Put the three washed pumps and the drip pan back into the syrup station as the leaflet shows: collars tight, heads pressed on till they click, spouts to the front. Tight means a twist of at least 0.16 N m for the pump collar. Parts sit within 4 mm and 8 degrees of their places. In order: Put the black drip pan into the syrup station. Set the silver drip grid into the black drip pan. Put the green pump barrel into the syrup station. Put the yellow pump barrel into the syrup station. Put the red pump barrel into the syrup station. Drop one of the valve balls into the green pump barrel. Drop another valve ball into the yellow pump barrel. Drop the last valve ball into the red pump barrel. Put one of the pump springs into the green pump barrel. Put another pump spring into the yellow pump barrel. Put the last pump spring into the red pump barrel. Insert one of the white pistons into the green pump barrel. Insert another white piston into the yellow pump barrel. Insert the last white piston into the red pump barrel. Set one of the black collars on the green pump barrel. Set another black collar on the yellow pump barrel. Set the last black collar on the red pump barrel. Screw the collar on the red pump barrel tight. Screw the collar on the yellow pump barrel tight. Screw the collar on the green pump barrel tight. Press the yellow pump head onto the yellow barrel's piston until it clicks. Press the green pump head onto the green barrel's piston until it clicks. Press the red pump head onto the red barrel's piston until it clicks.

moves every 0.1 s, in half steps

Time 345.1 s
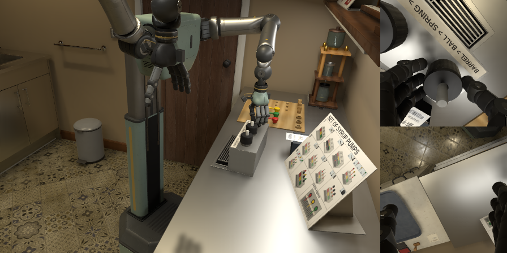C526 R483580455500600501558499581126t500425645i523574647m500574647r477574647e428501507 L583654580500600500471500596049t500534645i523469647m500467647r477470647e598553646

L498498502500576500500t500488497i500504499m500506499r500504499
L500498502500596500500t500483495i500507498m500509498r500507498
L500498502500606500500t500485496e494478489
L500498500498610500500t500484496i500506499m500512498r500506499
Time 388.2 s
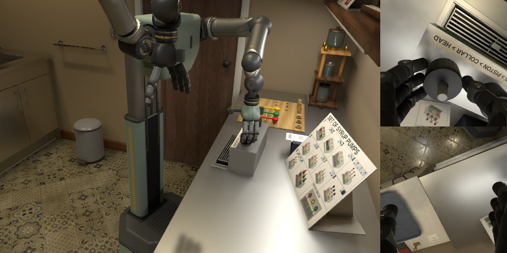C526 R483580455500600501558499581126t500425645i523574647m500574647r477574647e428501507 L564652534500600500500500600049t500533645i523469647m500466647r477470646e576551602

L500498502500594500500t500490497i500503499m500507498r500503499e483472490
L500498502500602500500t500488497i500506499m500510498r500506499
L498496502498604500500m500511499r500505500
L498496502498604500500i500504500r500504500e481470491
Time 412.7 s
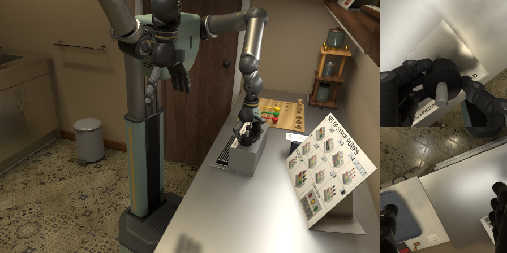C526 R483580455500600501558499581126t500425645i523574647m500574647r477574647e428501507 L563655533500600500406500465046t500531645i523476646m500467647r477475645e570542598

L501496504t500494499i500501500m500505500r500501500
L501494504t500501500i500499500m500499500r500499500
hold
L501494504i500499500m500499500r500499500
R499498504 L499494504t500500499i500499500m500499500r500499500
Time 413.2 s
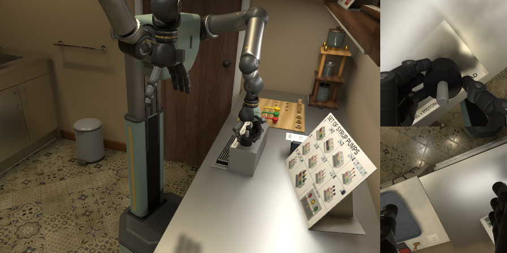C526 R483580455500600501558499581126t500425645i523574647m500574647r477574647e428501507 L564654533500600500407500464050t500533645i523475646m500466647r477474646e570542599

Lt500501500i500497500m500498500r500497500
Lt500505499i500492500m500494499r500492500
Lt500510500i500487501m500492500r500488501
Lt500508500m500494500
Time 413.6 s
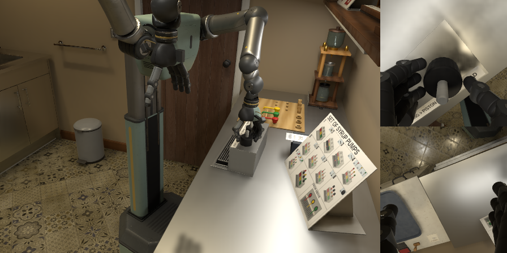C526 R483580455500600501558499581126t500425645i523574647m500574647r477574647e428501507 L564654534500600500407500464062t500539645i523466647m500460647r477465646e570542599

Lt500504501m500498500
Lt500501500i500497500m500501500r500497500
Li500498500m500502500
L498500502
hold
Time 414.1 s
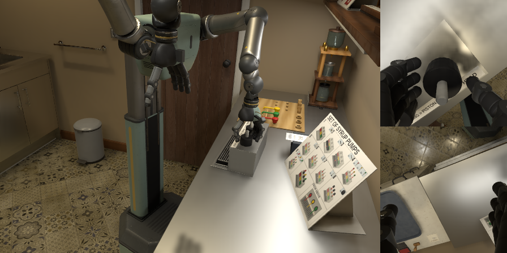C526 R483580455500600501558499581126t500425645i523574647m500574647r477574647e428501507 L563654533500600500407500464064t500541645i523461647m500460647r477461646e570542599

hold
hold
L499490504
L499482504
L501472504
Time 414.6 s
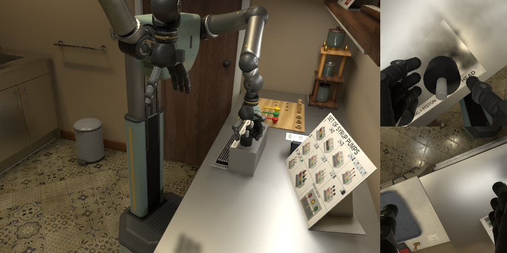C526 R483580455500600501558499581126t500425645i523574647m500574647r477574647e428501507 L563652533500600500407500464063t500541645i523461647m500460647r477461646e570541599

L501468504
L501470504
L500476502500494500500
L498486502500466500500
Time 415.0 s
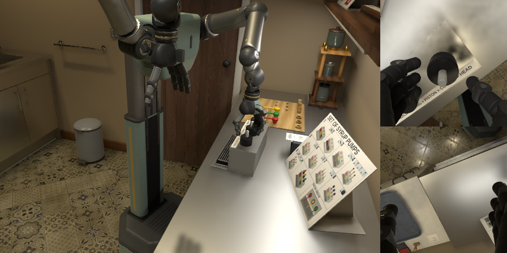C526 R483580455500600501558499581126t500425645i523574647m500574647r477574647e428501507 L563646533500600500409500459063t500541645i523461647m500460647r477461646e570537600

L498496502500434500500
L501500504500418500500
L500498502500422500500
L499498504500450500500
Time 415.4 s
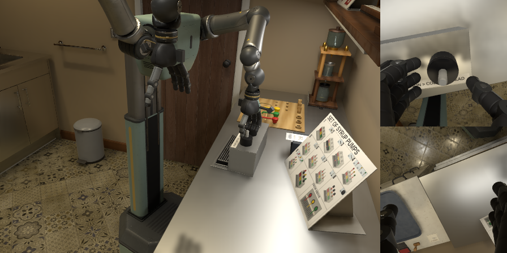C526 R483580455500600501558499581126t500425645i523574647m500574647r477574647e428501507 L563646533500600500444500417063t500541645i523461647m500460647r477461646e573542601

hold
hold
L498500502
L498498502
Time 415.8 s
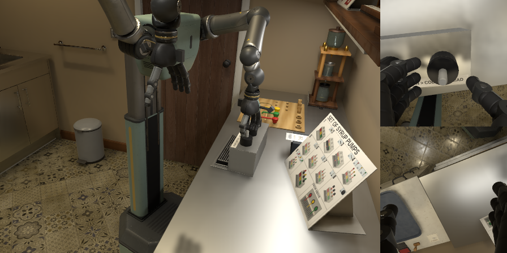C526 R483580455500600501558499581126t500425645i523574647m500574647r477574647e428501507 L563646533500600500446500416063t500541645i523461647m500460647r477461646e573542601

L501490504
L501478504
L499472504
L498474502
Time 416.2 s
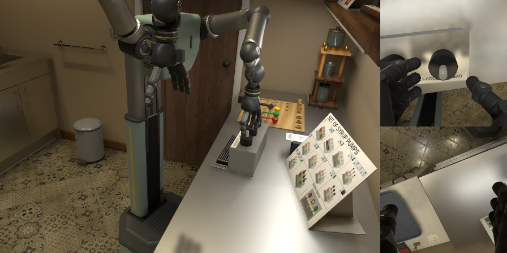C526 R483580455500600501558499581126t500425645i523574647m500574647r477574647e428501507 L563642534500600500446500416063t500541645i523461647m500460647r477461646e573540602

L498484502
hold
L501498504
L501498504
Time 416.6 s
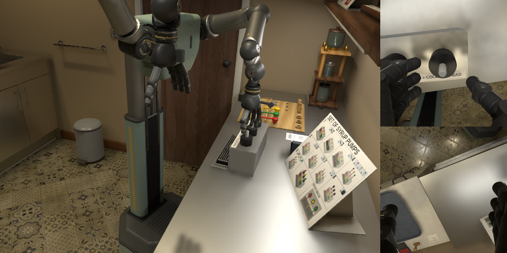C526 R483580455500600501558499581126t500425645i523574647m500574647r477574647e428501507 L563641533500600500446500416063t500541645i523461647m500460647r477461646e573539602

hold
hold
Lt500502501i500496500m500499500r500496501
Lt500510503i500485501m500491502r500485501
Lt500519503i500459496m500478502r500459496
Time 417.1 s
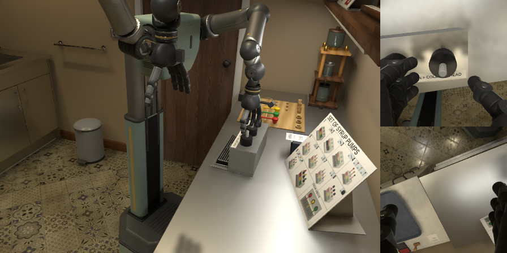C526 R483580455500600501558499581126t500425645i523574647m500574647r477574647e428501507 L563641533500600500446500416074t500546647i523452648m500455648r477452648e573539602

Lt500527501i500449488m500471500r500449488
Lt500524498i500459485m500475497r500459486
Li500476487m500486497
Lt500510497i500486490r500488491
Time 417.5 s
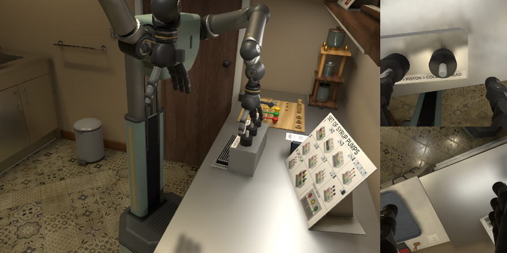C526 R483580455500600501558499581126t500425645i523574647m500574647r477574647e428501507 L563641533500600500446500416126t500571646i523402633m500427647r477405635e573539602

Lr500492493
Lt500504499i500497497
L501488506t500494500m500504500
L504466512498498498500t500489500m500507500
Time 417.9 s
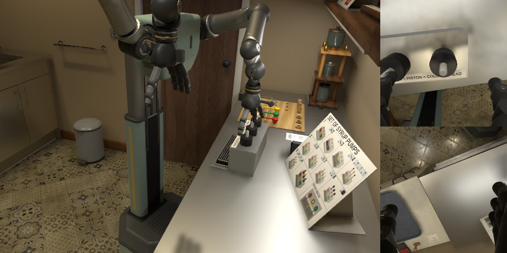C526 R483580454500600501558499581126t500425645i523574647m500574647r477574647e428501507 L564639534500600500446500416124t500571646i523398630m500429647r477398629e573539603

L512452529498494498500t500488500m500510500
L523450551497494496500t500491499m500510499
L534460576497494496500t500493500m500510500
L545476593497492496500t500494500m500510500
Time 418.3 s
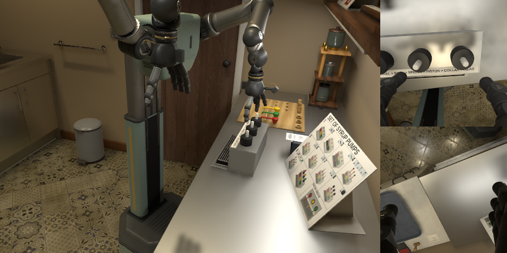C526 R483580455500600501558499581126t500425645i523574647m500574647r477574647e428501507 L569630546503600498450500413100t500560645i523398629m500442647r477398629e579531614

L550492598497490496500t500495500m500511500e542482587
L550502602497490494500t500494499m500512500
L548510602497492494500t500493499m500512500
L548516600499492494500t500492499m500511500
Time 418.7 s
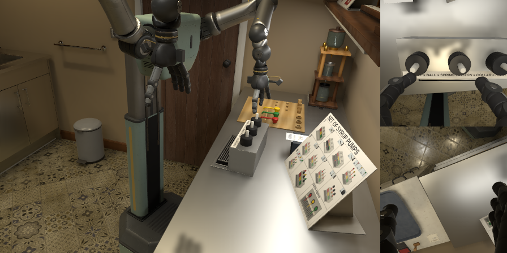C526 R483580455500600501558499581126t500425645i523574647m500574647r477574647e428501507 L580631568507600495456499410080t500553645i523398629m500456647r477398629e588529635

L548518600499492494500t500492500m500511500
L548520600497492494500t500492500m500511500
L548520600497492494500t500491500m500505500e515512595
L548520600499492496500t500491500m500504500e508514592
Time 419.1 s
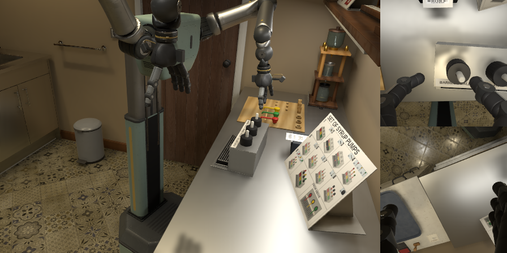C526 R483580455500600501558499581126t500425645i523574647m500574647r477574647e428501507 L591636589512599494462499408061t500545645i523398629m500466647r477398629e593532656

L548520600499490496500t500491500e505518594
L548522600499490494500t500490500m500502500e506538602
L547520597497492492500t500497500i500501501m500507499r500500501e500552605
L548522599499492494500i500499500m500501500
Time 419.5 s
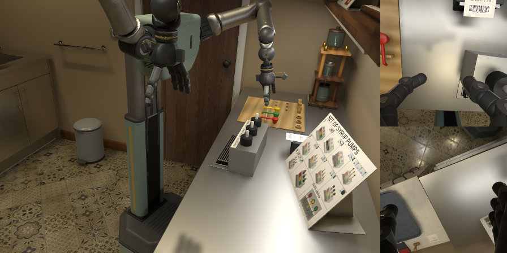C526 R483580455500600501558499581126t500425645i523574647m500574647r477574647e428501507 L602640611516598494468499405049t500537645i523398629m500470646r477397629e593539680

L548522600499492494500t500498500
L548520599499492494500t500497500e475554598
L545520597499490494500
L547520597499490492500
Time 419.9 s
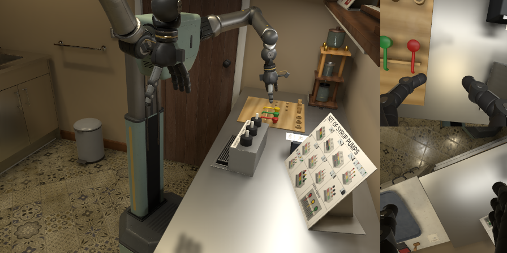C526 R484579455500600501558499581126t500425645i523574647m500574647r477574647e428501507 L613646633520598494475499403049t500535645i523398630m500468647r477398630e587551702

L547520597499492492500
L547520595499492494500t500499500r500500499
L547522597499492494500
L547524597499490494500r500499499
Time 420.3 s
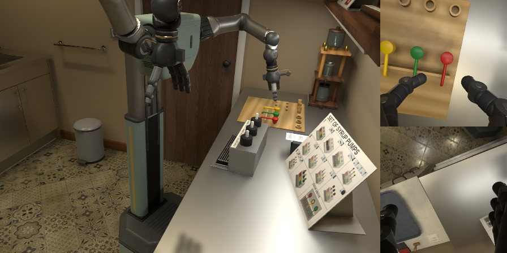C526 R484580455500600501558499581126t500425645i523574647m500574647r477574647e428501507 L623651654525597494480499402048t500534645i523399630m500468647r477398629e576562719

L545528595499490492500
L545532593499492492500
L543542591499492494500
L542550585499492494500
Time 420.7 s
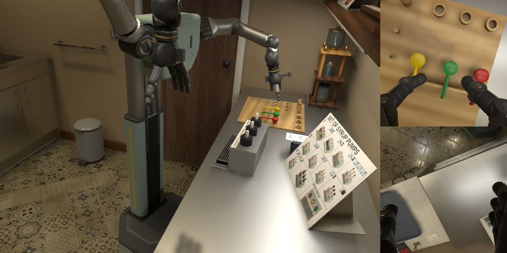C526 R484579455500600501558500581126t500425645i523574647m500574647r477574647e428501507 L634659674529596495487499401048t500534645i523399630m500468647r477397629e566569729

L537560578501490492500
L526566559501492492500e500496502
L515564538499494494500
L506550515499496496500
